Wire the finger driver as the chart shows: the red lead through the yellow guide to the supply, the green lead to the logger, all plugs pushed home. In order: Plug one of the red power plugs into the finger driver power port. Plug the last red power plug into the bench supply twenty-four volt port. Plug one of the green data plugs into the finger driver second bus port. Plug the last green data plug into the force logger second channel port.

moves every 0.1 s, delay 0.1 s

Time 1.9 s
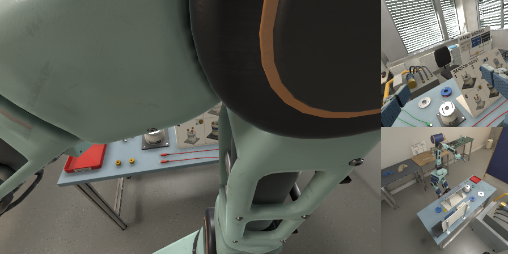C545 R453557340526516595596500474138e510500273

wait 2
R499501501
R498503503498499499500
R496505506497498498500e501500506
R495506506496497497500e501501514
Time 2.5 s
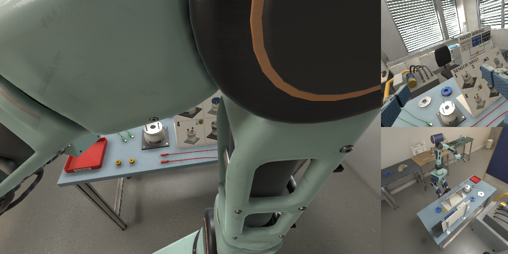C545 R452558341525518595597499474138e510501275

R493510508495496496500e501502521
R493511510494496496500e500503523
R491513511493495495500e501503527
R490515513492494495500e502505531
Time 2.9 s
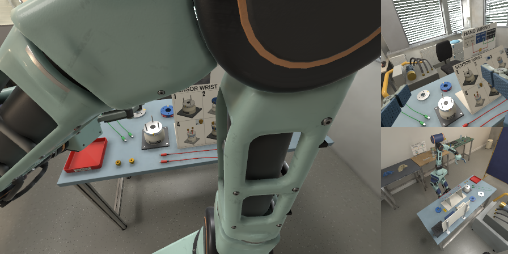C545 R449562345521524595598491480138e510502285

R489516514491494495500e502507534
R488518514491493495500e503510537
R487520515490492495500e504513540
R486521515490491495500e506515541
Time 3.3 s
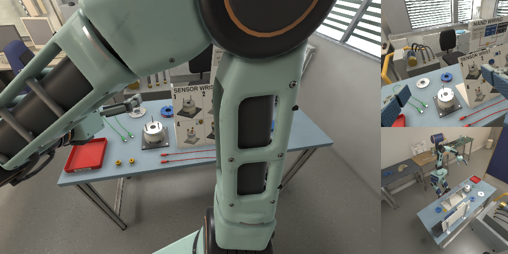C545 R444570350515535592598481492138e512506301

R486522516490490495500e507518543
R487523516490490496500e508522544
R487524516489490497500e510526545
R487524515489489497500e510529544
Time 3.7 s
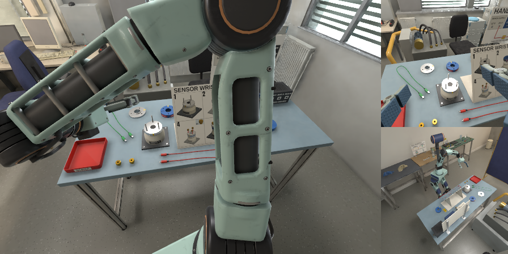C545 R438580357505549587596474509138e515515320

R486524515490489498500e511532542
R487524515491489499500e511536541
R488524514491489499500e512539538
R489523514491490500500e513542535
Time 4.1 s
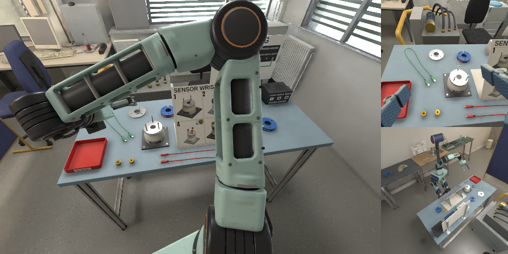C545 R433591364493562578592474528138e519531338

R490522514492490501500e513544532
R491522514493491502500e514546530
R492522514493491503500e513547526
R493521515494492503500e513548522
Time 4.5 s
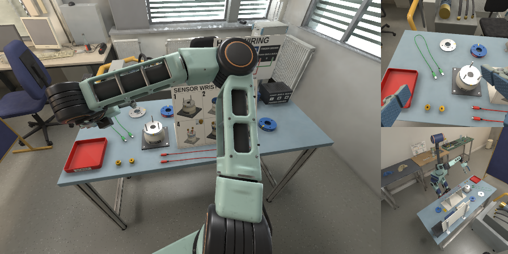C545 R428600370482571568587479544138e525550351

R494520514495493503500e511547518
R495520513495493503500e511548515
R496518513496494503500e511547512
R498518513496495504500e510545508
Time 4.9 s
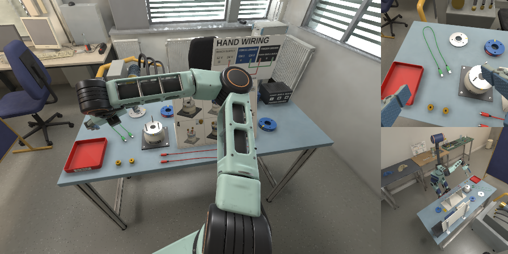C545 R426609376472575560582487555138e529571358

R498518512497496504500e509542505
R499516511497496504500e509540503
R501515510498497503500
R501514510498498503500
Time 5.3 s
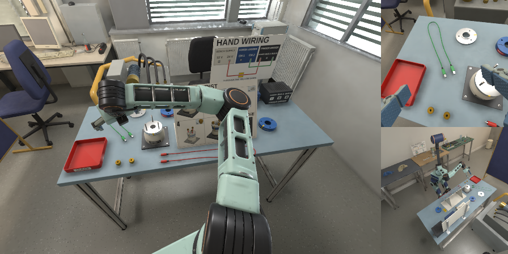C545 R425616381464577553579494561138e534587359

R501513508498498502500e502536499
R501511507499498502500e501540499
R501511506499499502500e501528498
R502507505499499501500e502517498
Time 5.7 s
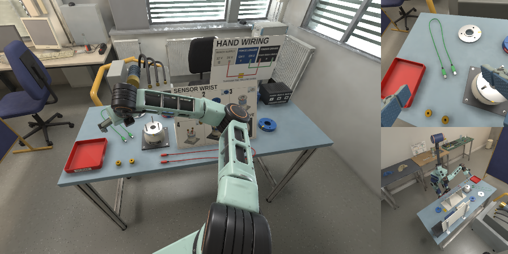C545 R426621384460577550577498563138e535599358

R501506503500499501500e502512498
R500505502500500501500e501511498
R500502501
hold
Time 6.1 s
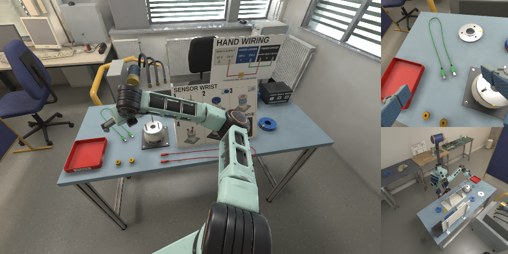C545 R426624386459577549577500564138e535605358

hold
hold
R508501492500496500460
R516502484501491501460
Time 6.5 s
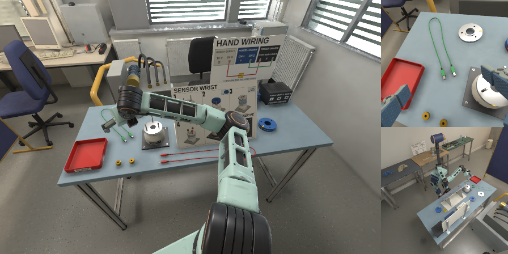C545 R428625384458577548575500566138e538605357

R525502478501487501460e543499488
R530504473500484501460e554498482
R535505474500482501460e560495475
R536508478500481501460e559501469
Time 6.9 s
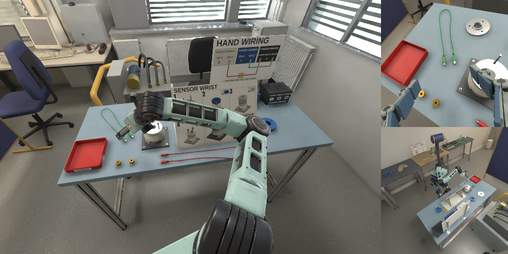C545 R440626374447575539559500581090e559605350

R538511483500481501460e557502463
R539513488500481501460e553503459
R539514496500481501467e548499458
R540517501500481502500e538503459
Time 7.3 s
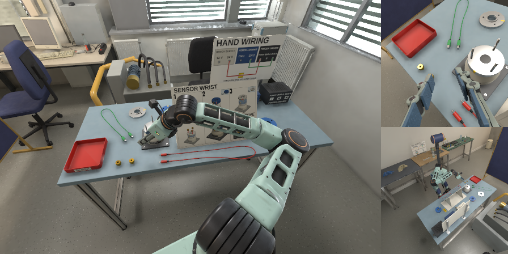C545 R456632369437574523534499594032e582606333

R541520506500481502500e530505463
R541523508500481502500e522507469
R537526508500482501500e514504479
R533527506500482501500e509499487
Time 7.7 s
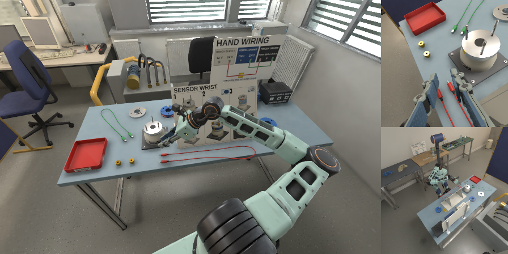C545 R474642371431572505507500600028e593608319

R525524504500485500500e504497495
R518520503500489500500e501501498
R510512501
hold
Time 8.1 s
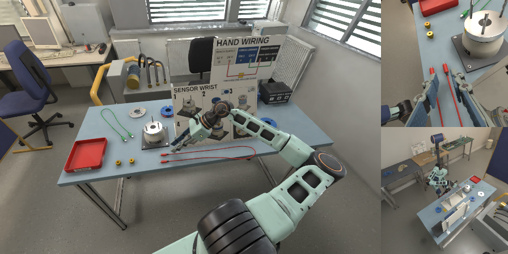C545 R482650372430571493490500600028e594609317

hold
hold
R492505500501499500500
R484510500
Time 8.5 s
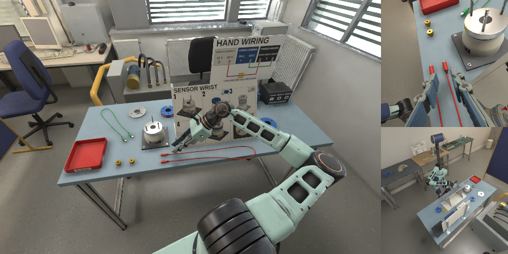C545 R481651372430571493490500599028e593609318

R479514500500498500500
R479515499e490491517
R482517499e493490513
R488517499500500499500e494500508
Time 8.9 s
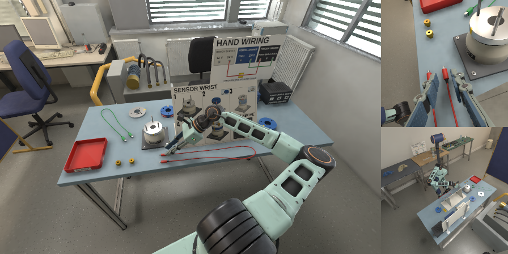C545 R473658372431572491487500599028e589608324

R493514500e497505503
R497510500
R499505500
R499504500500500500500
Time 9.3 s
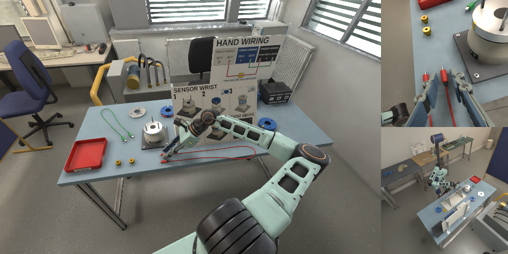C545 R470661372431572491487500599028e588609325

hold
hold
R499504499500500500490
R499504499500500500490
R499504500500500499490
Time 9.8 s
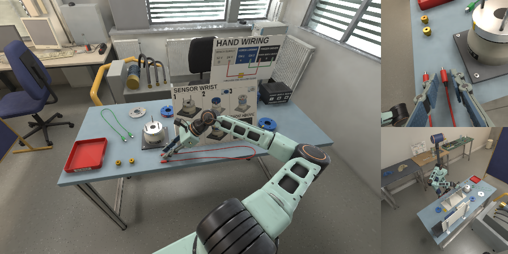C545 R471661372430571491487500599026e588610324

R500503501500500499478
R500503501
hold
hold
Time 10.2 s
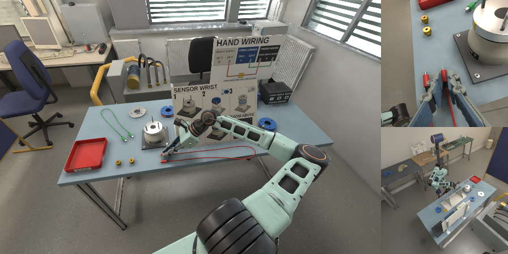C545 R470661372431571491487500599012e588610325

hold
R500499500
R500492500
R501480500
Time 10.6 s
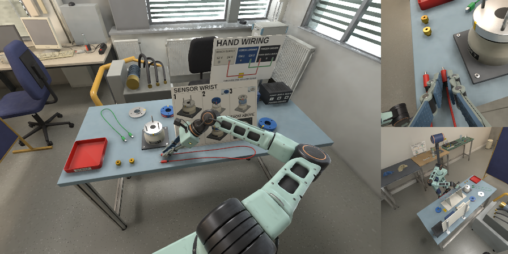C545 R471661372431572491487500599011e588608325

R502470500
R508464500
R516459499e509483492
R524461499e511488487
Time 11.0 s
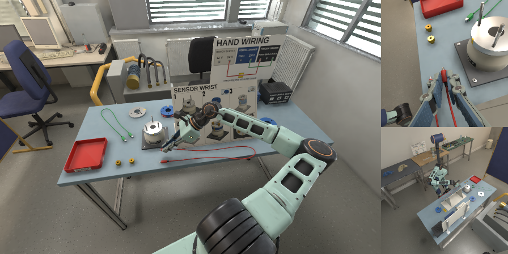C545 R473647372431572492488500599011e591601323

R531466499
R532473499
R529479499
R520487500
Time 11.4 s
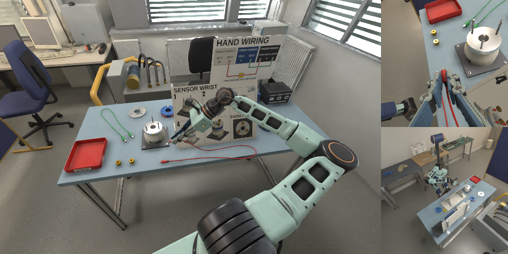C545 R486634371431572492488500599011e596596316

R508495500
R501500500500499500500
hold
hold
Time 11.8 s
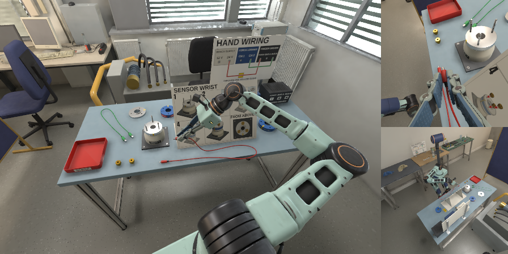C545 R490631371431572491487500599011e597596315

hold
B499498500
B499495500
B498492500
B498489500
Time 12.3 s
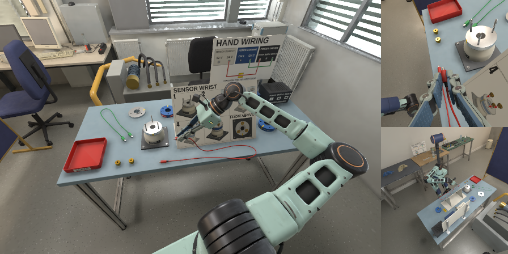C545 R490631371431572491487500599011e598596315

B497487500
B496484500
B496482500
B496480500
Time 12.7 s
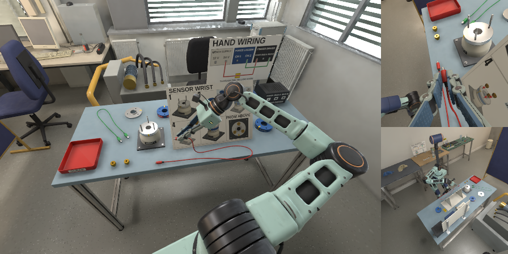C545 R489631371431572491487500599011e597596315

B495478501
B494475501
B494473500
B493472500
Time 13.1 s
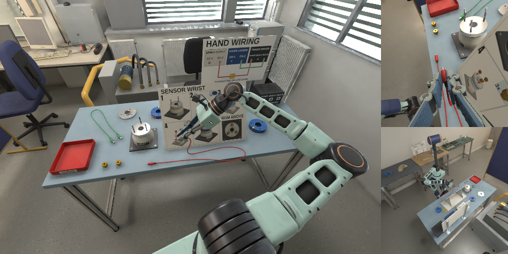C545 R490631371431572491487500599011e599596315

B493470500
B492468500
B492467500
B492466501
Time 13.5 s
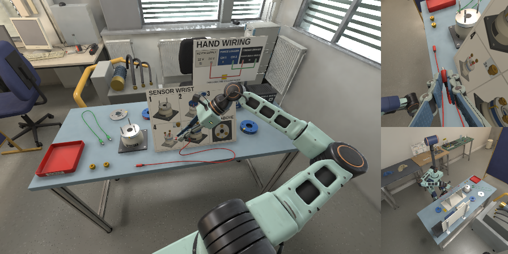C545 R489631371431572491487500599011e599596315

B492464501
B492463500
B491462500
B491462501
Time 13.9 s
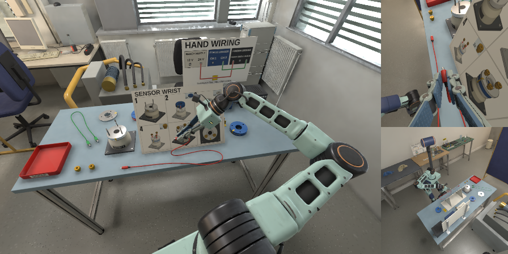C545 R489631371431572491487500599011e599596315

B491461501
B491460500
B491460500
B491460500
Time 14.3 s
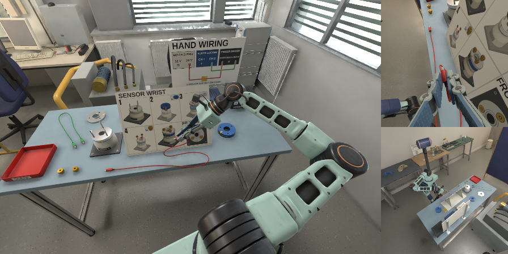C545 R489631371431572491487500599011e599596315

B490460501
B491461501
B491460500
B491461500
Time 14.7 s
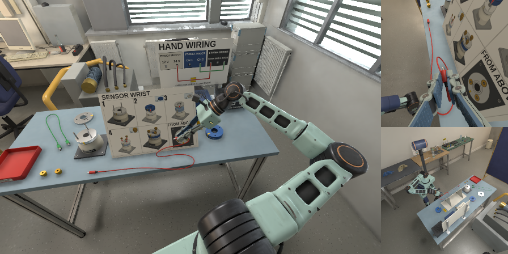C545 R490631372431572491487500599011e599596315

B491462500
B492464501
B492465501
B492467500
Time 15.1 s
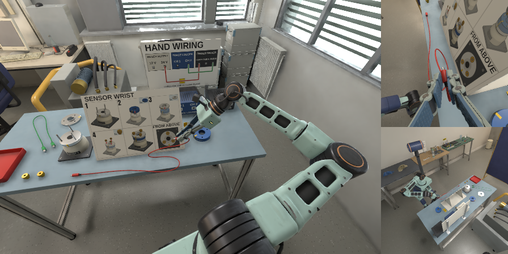C545 R489631371431572491487500599011e599596315

B492468500
B493470500
B494471500
B494473500
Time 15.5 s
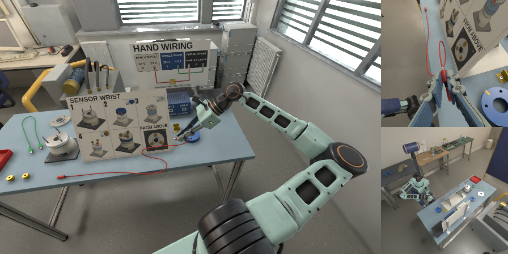C545 R490631371431572491487500599011e598596315

B494475501
B494478501
B495479500
B496482500
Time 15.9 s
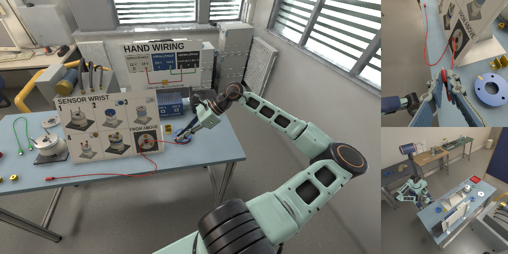C545 R490631371431572491487500599011e598596315

B497484500
B497487500
B497489500
B498492500
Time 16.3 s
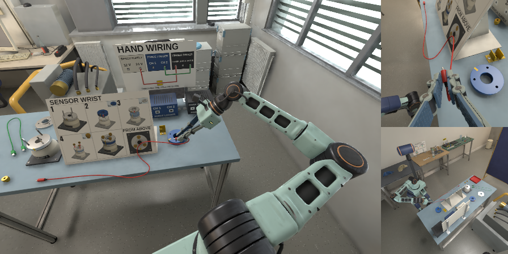C545 R489631371431572491487500599011e597596315

B499494500
hold
hold
hold
